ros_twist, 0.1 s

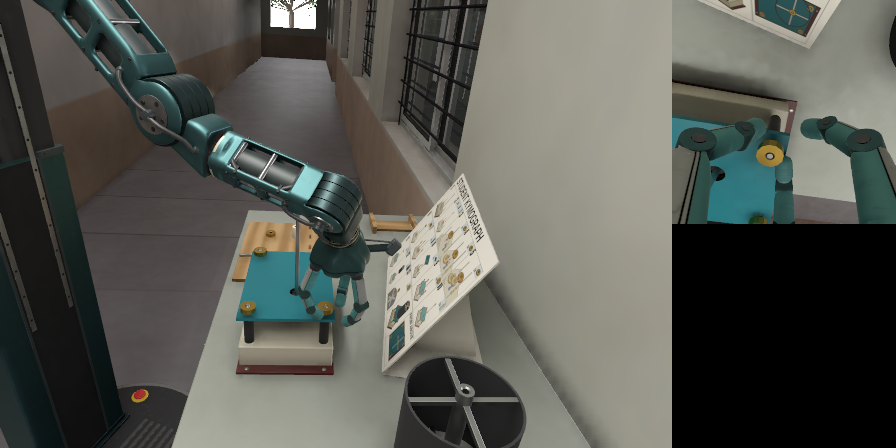R 559 50 130, -1 1 -100, 3 -100 -1, 40, tips 0 -29 152, 24 14 152, -25 14 153. Base. Camera 720 -520 586, -26 86 -44, 95 32 6

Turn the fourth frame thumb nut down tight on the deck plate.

twist: {linear: {x: -0.062, y: 0.087, z: -0.001}, angular: {x: 0.00, y: 0.00, z: 0.00}}
gripper: {position: 0.039}
thumb: {thumb_x: 0.000, thumb_y: -0.014, thumb_z: 0.005}
index: {index_x: 0.000, index_y: 0.000, index_z: 0.000}
middle: {middle_x: 0.000, middle_y: 0.000, middle_z: 0.000}
cmd_vel: {linear: {x: 0.000, y: 0.000}, angular: {z: 0.00}}
